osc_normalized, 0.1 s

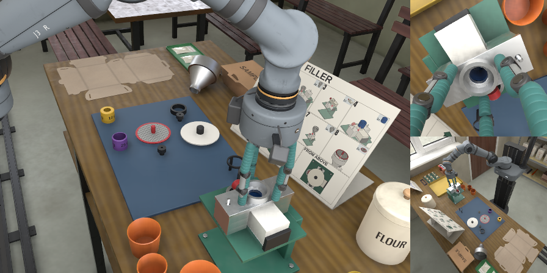R 582 -314 208, 0 1 -100, -98 -19 -1, 61. Base. Camera 206 -679 710, 45 66 -60, 85 -52 7

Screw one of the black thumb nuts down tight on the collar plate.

[0.002, 0.006, 0.058, 0.000, 0.000, 0.000, 0.05, 0.000, 0.000, 0.000]
